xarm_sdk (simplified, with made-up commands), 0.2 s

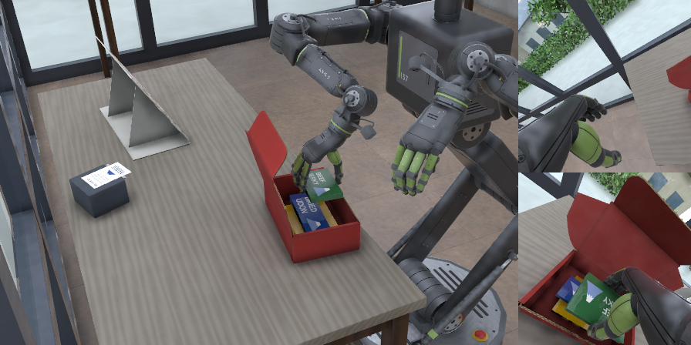R 412 84 129, -1 0 -100, 99 -15 -1, 76, tips 15 2 125, 21 94 127, 4 92 125, -12 92 122, -27 90 109. L 384 422 336, 1 0 -100, -96 -29 -1, 70, tips 15 -4 125, 21 -89 126, 4 -90 126, -12 -89 121, -27 -92 108. Base. Camera 977 1218 975, -29 -79 -54, -92 38 -7
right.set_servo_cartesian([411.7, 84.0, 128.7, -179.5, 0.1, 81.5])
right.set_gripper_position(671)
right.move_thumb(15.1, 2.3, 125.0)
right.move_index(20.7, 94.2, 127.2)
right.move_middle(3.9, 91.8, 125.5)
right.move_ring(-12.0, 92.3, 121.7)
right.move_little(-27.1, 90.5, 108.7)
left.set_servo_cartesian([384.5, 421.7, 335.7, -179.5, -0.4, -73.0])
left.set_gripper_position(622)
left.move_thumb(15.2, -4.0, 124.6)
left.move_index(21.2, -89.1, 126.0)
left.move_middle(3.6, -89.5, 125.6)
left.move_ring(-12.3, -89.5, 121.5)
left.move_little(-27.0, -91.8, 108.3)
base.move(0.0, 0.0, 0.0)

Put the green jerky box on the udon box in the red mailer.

right.set_servo_cartesian([411.6, 83.3, 128.6, -179.6, -0.1, 81.3])
right.set_gripper_position(539)
right.move_thumb(14.2, 14.2, 125.5)
right.move_index(20.8, 94.5, 127.3)
right.move_middle(4.6, 82.7, 124.4)
right.move_ring(-11.6, 89.9, 121.8)
right.move_little(-27.4, 91.8, 108.6)
left.set_servo_cartesian([384.4, 420.8, 336.2, -179.5, -0.3, -73.0])
left.set_gripper_position(623)
left.move_thumb(15.3, -3.9, 124.5)
left.move_index(21.2, -89.8, 125.8)
left.move_middle(3.6, -89.7, 125.6)
left.move_ring(-12.2, -89.7, 121.7)
left.move_little(-27.0, -91.8, 108.4)
